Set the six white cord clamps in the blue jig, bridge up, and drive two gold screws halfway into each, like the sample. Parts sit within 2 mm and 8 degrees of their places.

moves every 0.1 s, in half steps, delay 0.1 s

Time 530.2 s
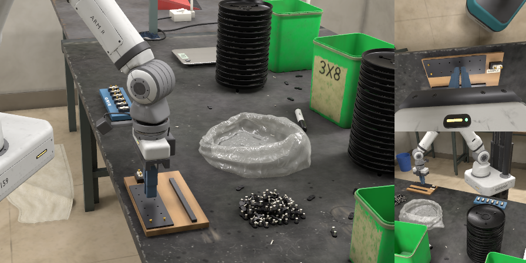C524 R483645501500600500469500595004e421525533

R500508500
hold
R500504500
R500504500
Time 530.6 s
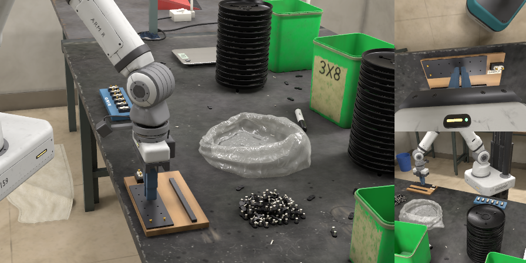C524 R483645501500600500469500595004e421525533

hold
hold
hold
R500502500500500500510
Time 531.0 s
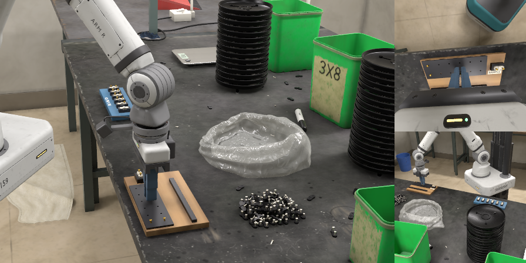C524 R483646501500600500469500595004e421525533

hold
hold
hold
hold
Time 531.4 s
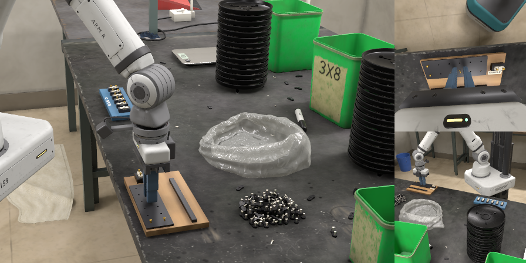C524 R483646501500600500469500595014e421526533

hold
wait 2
R503496502507494485500
R508490503512488469495
R506486502515486461500
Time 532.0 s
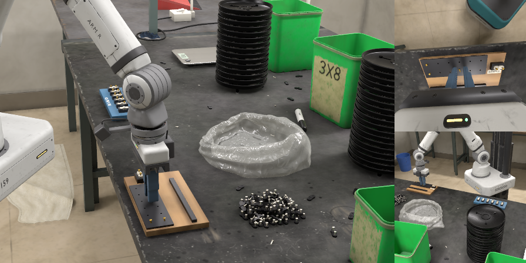C524 R484645501511599504465500594014e418524532

R506486502516486459500
R504488501518486461500
R503488500518488463500
R503494500514490473500
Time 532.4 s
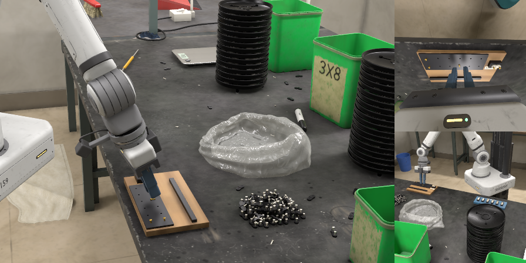C524 R485642501537591518456500590014e412522529

R503500500509492482500
R503500502504496488500
hold
hold
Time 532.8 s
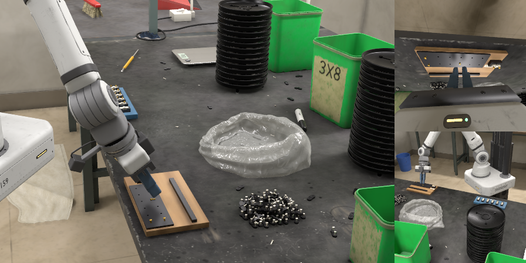C524 R485642502545586523453500588009e411522527

hold
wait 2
R500506500
R498512499
R498514499
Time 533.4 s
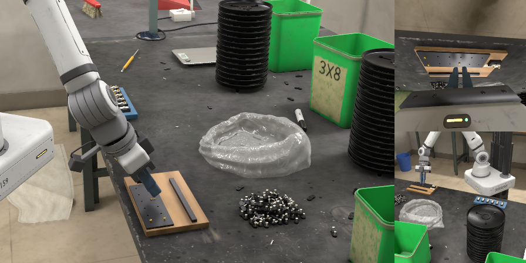C524 R485643502544586523453500588009e412523526

R500512500
R500510500
R500508500
R500504500
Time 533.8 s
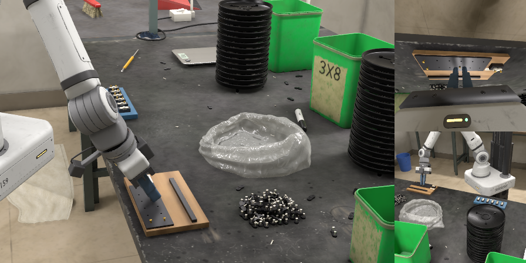C524 R485646501544586523453500588009e413524525

R500502500
hold
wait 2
R500500500502500501497
hold
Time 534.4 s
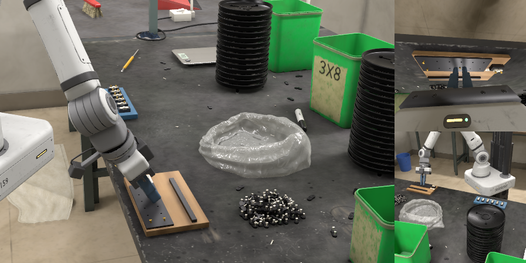C524 R485646501545586523453500588009e413524525

hold
hold
hold
hold
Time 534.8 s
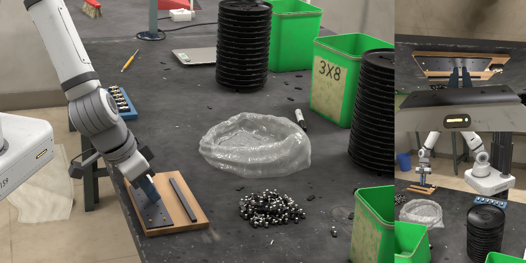C524 R485646501544586524453500588004e413524525

hold
hold
R500496500500500500496
R500494500
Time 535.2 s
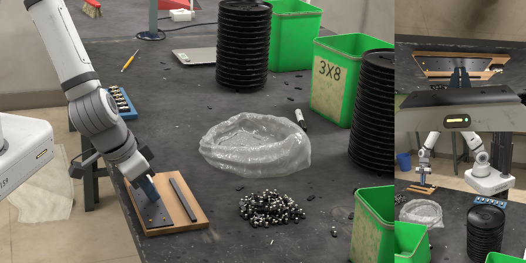C524 R485646501544586524453500588004e413524525

R500490500
R500490500498500503509
R496490499491500515500
R494492498485498529500
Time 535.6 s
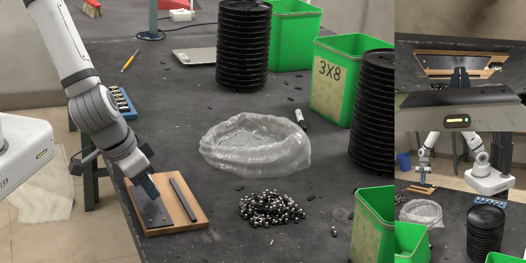C524 R485644501542588523453500588004e412523527

R492492497480500535500
R492492494479500537500
R489492494479500537500
R489496494482500537500
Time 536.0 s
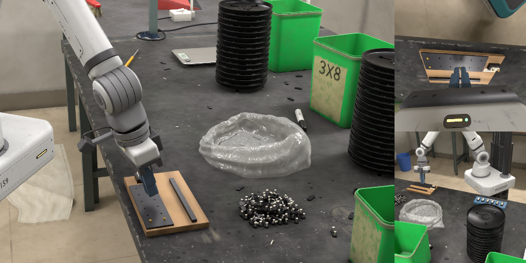C524 R483642501519598510452500588004e415523532

R492498494485500529500
R495498496488500519500
R497500498493500509500
hold
